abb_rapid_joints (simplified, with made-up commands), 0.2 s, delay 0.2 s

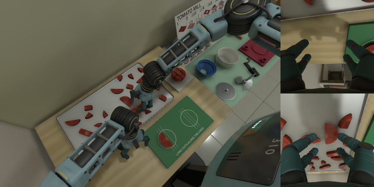R joints 88 11 -122 89 -90 41 85, 433 42 915, 4 28 -96, -99 13 0, 41, tips 19 -29 131, 19 29 131, -19 29 131, -19 -29 131. L joints 75 49 -109 118 -99 78 -27, 293 183 919, -29 8 -95, -14 -99 -4, 76, tips 19 46 131, 19 -46 131, -19 -46 131, -19 46 131. Torso joints 824. Base. Camera 247 207 1554, 31 -29 -90, -64 -76 2
T_ROB_R: MoveAbsJ [88.5,11.5,-122.0,89.2,-90.1,41.1,85.4], v10, fine, tool0;
T_ROB_R: g_MoveTo 41.4;
T_ROB_R: Set_thumb [18.6,-28.6,130.6];
T_ROB_R: Set_index [18.6,29.0,130.9];
T_ROB_R: Set_middle [-18.6,29.0,130.9];
T_ROB_R: Set_ring [-18.6,-29.0,130.8];
T_ROB_L: MoveAbsJ [74.9,49.3,-109.3,118.2,-99.2,78.3,-26.7], v10, fine, tool0;
T_ROB_L: g_MoveTo 76.1;
T_ROB_L: Set_thumb [18.6,45.9,131.2];
T_ROB_L: Set_index [18.6,-46.4,131.4];
T_ROB_L: Set_middle [-18.6,-45.9,131.2];
T_ROB_L: Set_ring [-18.6,45.9,131.3];
Set_torso [824.5];
Set_base [0.0,0.0,0.0];

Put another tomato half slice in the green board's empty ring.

T_ROB_R: MoveAbsJ [86.7,10.9,-122.4,89.0,-91.8,34.3,86.7], v60, fine, tool0;
T_ROB_R: g_MoveTo 41.8;
T_ROB_R: Set_thumb [18.6,-28.8,130.6];
T_ROB_R: Set_index [18.6,29.3,130.9];
T_ROB_R: Set_middle [-18.6,29.3,130.9];
T_ROB_R: Set_ring [-18.6,-29.3,130.9];
T_ROB_L: MoveAbsJ [75.3,48.6,-109.3,89.4,-85.4,89.7,-63.3], v600, fine, tool0;
T_ROB_L: g_MoveTo 76.6;
T_ROB_L: Set_thumb [18.6,46.1,131.2];
T_ROB_L: Set_index [18.6,-46.7,131.3];
T_ROB_L: Set_middle [-18.6,-46.1,131.1];
T_ROB_L: Set_ring [-18.6,46.2,131.3];
